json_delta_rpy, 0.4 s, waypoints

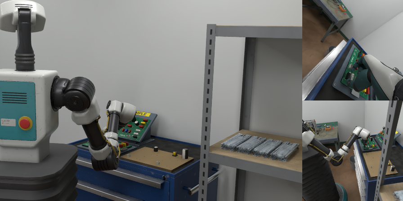R 525 -203 35, 18 -4 -98, 50 87 5, 16, tips 15 26 124, 16 68 126, 6 45 66, -10 41 60, -22 41 53. Base. Camera -1264 -537 590, 98 8 -18, 8 -100 3

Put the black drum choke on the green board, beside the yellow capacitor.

{"arm": {"position": {"x": 0.2, "y": 0.0, "z": 6.4}, "thumb": {"thumb_x": 0.2, "thumb_y": 0.3, "thumb_z": -0.1}, "index": {"index_x": -0.1, "index_y": -0.4, "index_z": 0.0}, "middle": {"middle_x": 0.0, "middle_y": -1.0, "middle_z": 6.3}, "ring": {"ring_x": 0.1, "ring_y": 0.2, "ring_z": 4.8}, "little": {"little_x": 0.6, "little_y": -2.1, "little_z": 4.1}}, "base": {"forward": 0.0, "left": 0.2, "turn_left": 0.0}}
